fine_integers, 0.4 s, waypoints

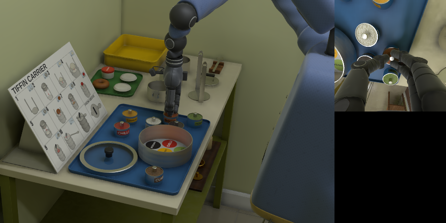R 610 -164 62, 0 0 -100, 38 -92 0, 0, tips 0 -13 176, 15 10 178, -15 10 178. Camera -228 1413 1011, 42 -77 -47, -86 -50 6
61001,-16358,6192,30801,6137,-70,40,0,-1309,17617,1517,959,17783,-1517,1002,17811

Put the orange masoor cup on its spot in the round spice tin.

61010,-16355,6529,30809,6138,-66,0,0,-951,17552,1517,825,17735,-1517,785,17753
